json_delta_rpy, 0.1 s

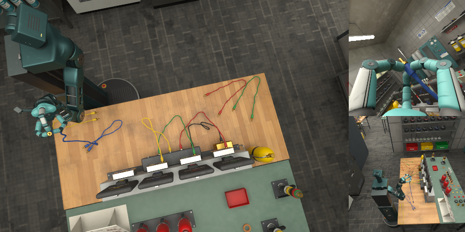R 52 -422 715, 27 -90 35, -19 -41 -89, 16, tips 0 -14 135, 15 9 137, -15 9 137. Base. Camera 518 -568 1482, 3 14 -99, 98 -22 0

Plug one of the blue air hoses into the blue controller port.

{"arm": {"position": {"x": 1.7, "y": 4.2, "z": 8.7}, "rotation": {"roll": -0.5, "pitch": 1.1, "yaw": -0.5}, "grip": 0.00}}
